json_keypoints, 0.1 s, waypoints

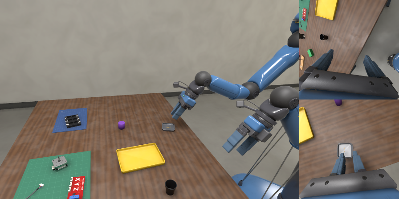R 722 -18 917, 50 5 -87, 10 -99 0, 26. L 554 280 966, 49 8 -87, -76 -44 -48, 94. Base. Camera 866 770 1372, -1 -90 -43, -100 -1 5
{"right": {"points": [662.6, -24.1, 1020.5, 720.0, 4.7, 916.6, 724.6, -41.0, 916.6]}, "left": {"points": [494.3, 270.5, 1069.8, 510.1, 255.1, 938.8, 597.1, 305.0, 993.0]}, "base": [0.0, 0.0, 0.000]}

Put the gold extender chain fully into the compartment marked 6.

{"right": {"points": [666.1, -22.0, 1016.4, 723.4, 6.8, 912.4, 728.0, -38.9, 912.4]}, "left": {"points": [494.7, 270.5, 1069.3, 509.7, 254.9, 938.2, 597.0, 305.0, 991.8]}}
